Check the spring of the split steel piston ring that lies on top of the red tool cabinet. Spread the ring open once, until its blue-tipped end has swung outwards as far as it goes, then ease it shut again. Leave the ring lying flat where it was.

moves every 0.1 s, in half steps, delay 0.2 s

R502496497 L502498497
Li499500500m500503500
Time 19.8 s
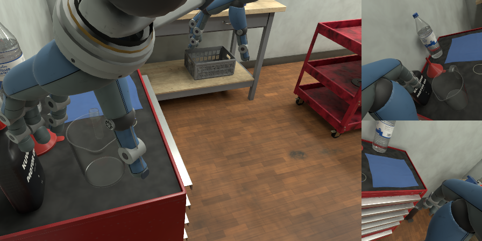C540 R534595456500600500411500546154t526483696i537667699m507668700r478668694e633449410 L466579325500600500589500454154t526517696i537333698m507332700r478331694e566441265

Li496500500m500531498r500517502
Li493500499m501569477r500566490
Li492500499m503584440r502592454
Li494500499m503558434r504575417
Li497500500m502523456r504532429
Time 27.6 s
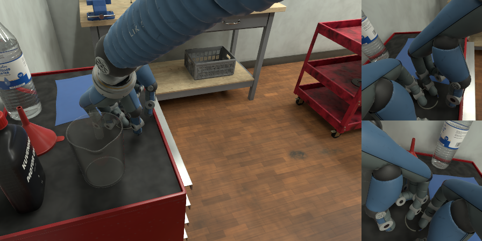C540 R471628412518595476403521510016t527544698i529604700m511570620r482565607e589513407 L466628394526596510581484444017t526456698i535396700m504430620r482435606e538500299

R513500520507502498500i499503500 L495502476493498502500i494498500
R511502521i498502500 L495504474i494499500
R510502523 L493504472i493500500
R510502523i497501500 L492506474i492502499
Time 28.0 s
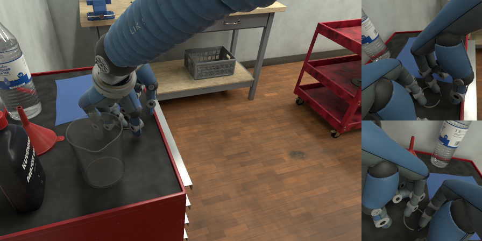C540 R472628412519595477403522510018t527544698i530606700m511570620r482565607e589513407 L466628393525596508581484444018t526456698i535393700m503430620r482435606e539499300

Li492503499
R510502523507504498500i496501500 L491508476493496500500i491505498
Li491506498
hold
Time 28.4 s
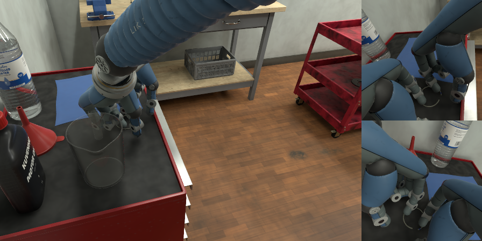C540 R472628413519595477403522509018t527544698i530606700m511570620r482565607e589513407 L466628393525596509581484443019t526456698i534391701m504431619r482435606e538499299

Ri495500500 L492508474i492507498
Li493508498m498499501
R512504527i495500500 L490508470492494501500
R513504530508506499500 L490508467i493509497
R515504534510506497500i495500499 L489508464490494503500
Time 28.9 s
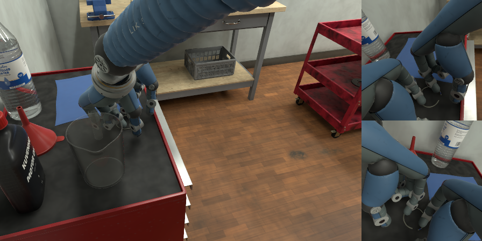C540 R472628412519596478403522509018t527544698i529605700m511570620r482565607e589513407 L466628393525596509581484443018t526456698i533392701m504431619r482435606e538499299

R515504536 L489508462489494502500
R515504539 L489508459i494510497
R516504542511508496500 L487508458i494511497
L486510459489492502500i494512497
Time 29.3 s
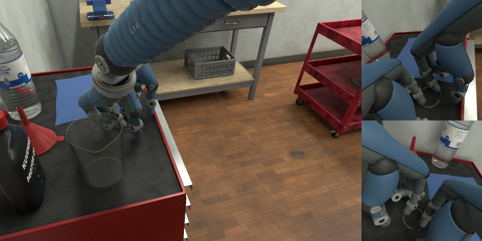C540 R472628412519596478403522508018t527544698i529606700m511570620r482565607e589513407 L466628393525596508581484443019t526456698i533391701m504431619r482435606e539499299

Ri494499499 Li494513497
Li494514496
Li495515496
Ri494498499 L486510462i495516496
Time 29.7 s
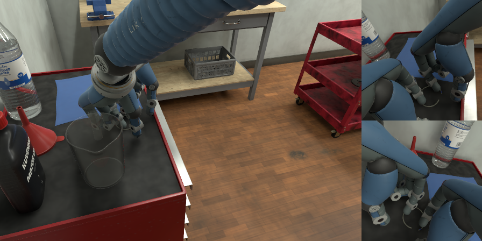C540 R472628413520596478403522508018t527544698i529606700m511570620r482565607e589513407 L466627392525596508580484443019t526456698i534390701m503431619r482435606e538499299

Li495516496
R515506539510510497500 L488510463i495517496
R514508538i494498499 L487512465
R513508535 L489514469492492501500i496518495
R511508531508508496500i494498499 L489514472
R509508527 L491516476493494500500i496518495
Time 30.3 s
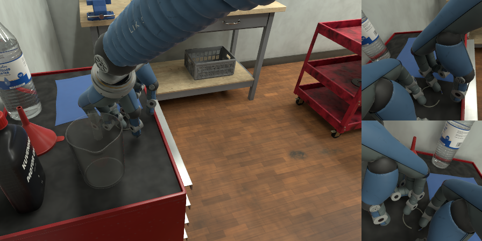C540 R472628412519596478403521508018t527544698i528605700m511570620r482565607e589513408 L465628392525597508580484443018t526456698i534392701m503432618r482435606e538499299

R509508524505508496500 L493514480493494500500
R508508519i494499500 L495512484494494498500
R509506514504506498500 L495512486496494499500m499498501
R508506509504506498500i494501500 L497510490m499498501
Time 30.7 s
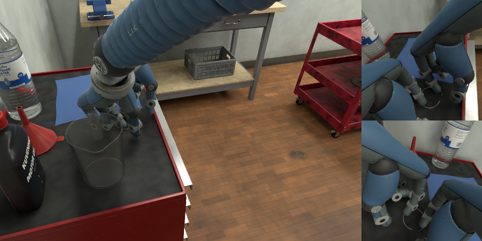C540 R471628412519596477403521508016t527544698i528603700m511570620r482565607e589514407 L465628393525596509581484443016t526456698i534396700m503432618r482435606e538500299

R506504505501504498500 L499508492496496499500m499499502
R506504502i493503500 L501506496497498498500i496511497m499499502
R504502498i493504500 L500504497498498499500i496509497
R504502495500502497500i493505500 L501504498i496507498m499497503
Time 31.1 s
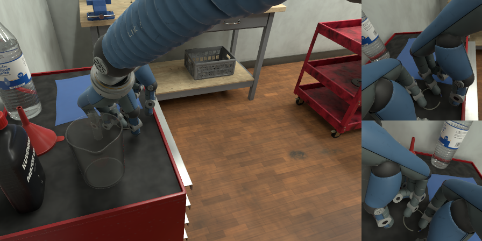C540 R471628412518596477403521509016t527544698i528602700m511570620r482565607e589514407 L464628395525596510581484443013t526456698i533400699m503434616r482435606e538501299

R502502491498502499500i493506500 L502502501500498500500i496505498m499498502
R503502490 L503500502501500498500i495503499m499496504
R504502488i493507500 L504500505i495501500m499498502
R504502488498500499500 L505500504i494499500m499496504
